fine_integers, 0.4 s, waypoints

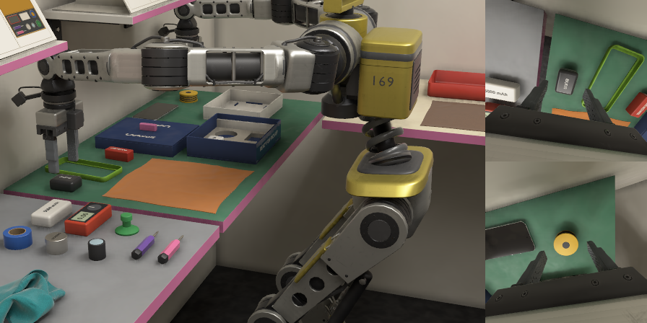R 568 -389 62, 0 0 -100, -1 -100 0, 78. L 551 335 62, 0 0 -100, 0 -100 0, 68. Base. Camera -311 1713 639, 30 -89 -34, -95 -32 0
56822,-38885,6160,-31397,162,55,7806,55063,33546,6201,-31401,-51,-43,6800,0,0,0

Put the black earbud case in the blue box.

56836,-38868,6162,-31422,184,22,7806,54963,33462,2540,-31408,-187,0,6800,12,-1,1
